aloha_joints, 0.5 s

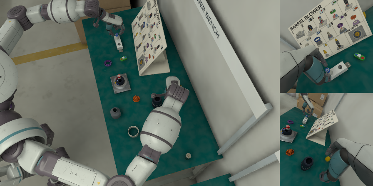R joints -41 115 84 90 107 -60 -20, 813 -380 157, 0 -1 -100, 73 68 -1, 73, tips 21 11 153, 30 104 155, 5 105 155. L joints 113 46 -70 93 70 -66 20, 879 186 75, -1 0 -100, -90 43 1, 17, tips 21 -32 153, 23 -84 155, 9 -54 93. Torso joints 281. Base. Camera 330 -762 1340, 28 36 -89, 78 -63 -2
[1.972, 0.803, -1.218, 1.615, 1.214, -1.153, 0.345, 0.14, 0.021, -0.032, 0.153, 0.023, -0.084, 0.155, 0.009, -0.054, 0.093, -0.719, 2.012, 1.461, 1.574, 1.870, -1.052, -0.353, 0.61, 0.021, 0.011, 0.153, 0.030, 0.104, 0.155, 0.005, 0.105, 0.155, 0.281, 0.000, 0.000, 0.000]

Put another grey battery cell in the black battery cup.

[1.970, 0.806, -1.232, 1.617, 1.210, -1.136, 0.350, 0.07, 0.021, -0.037, 0.153, 0.024, -0.075, 0.155, 0.009, -0.054, 0.093, -0.719, 2.012, 1.461, 1.574, 1.869, -1.051, -0.353, 0.61, 0.021, 0.012, 0.154, 0.030, 0.105, 0.155, 0.005, 0.105, 0.155, 0.281, 0.000, 0.000, 0.000]
